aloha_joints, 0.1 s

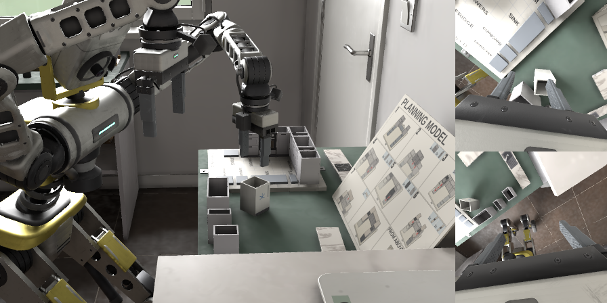R joints 163 34 -132 82 -38 108 -146, 368 -238 329, 0 0 -100, 0 -100 0, 110. L joints 129 30 -117 99 -58 82 113, 428 123 114, 0 1 -100, 82 -57 -1, 64. Torso joints 221. Base. Camera 738 -1050 648, -28 87 -40, 95 30 0
[2.249, 0.525, -2.035, 1.721, -1.011, 1.431, 1.974, 0.58, 2.839, 0.602, -2.296, 1.432, -0.660, 1.889, -2.546, 1.00, 0.221, 0.000, 0.000, 0.000]

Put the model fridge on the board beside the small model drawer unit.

[2.214, 0.390, -2.021, 1.608, -0.982, 1.404, 2.102, 0.58, 2.839, 0.602, -2.296, 1.433, -0.659, 1.889, -2.546, 1.00, 0.221, 0.000, 0.000, 0.000]
